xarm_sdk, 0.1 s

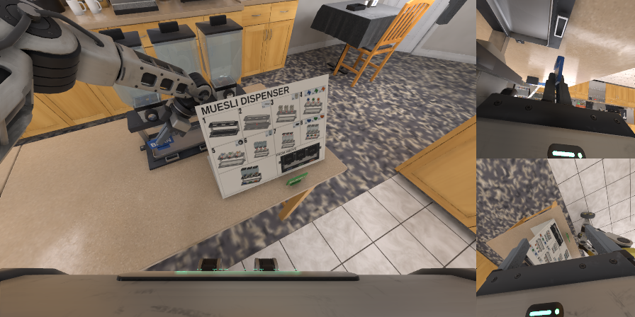R 460 -420 1201, 0 0 -100, -98 -21 0, 110. L 461 252 908, -32 67 -67, -90 -43 1, 4. Base. Head 0 54. Camera 113 0 1291, 58 0 -81, 0 -100 0
right.set_servo_cartesian([459.9, -420.4, 1201.5, 180.0, -0.1, -77.6])
right.set_gripper_position(847)
left.set_servo_cartesian([461.5, 252.1, 908.3, 179.4, 48.3, -65.2])
left.set_gripper_position(31)
base.move(0.0, 0.0, 0.0)
head.move(0.0, 54.4)

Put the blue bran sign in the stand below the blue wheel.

right.set_servo_cartesian([459.7, -420.4, 1201.6, 180.0, 0.0, -77.6])
left.set_servo_cartesian([470.4, 252.2, 866.3, 179.7, 48.0, -65.3])
left.set_gripper_position(0)
base.move(0.1, 0.1, 0.0)
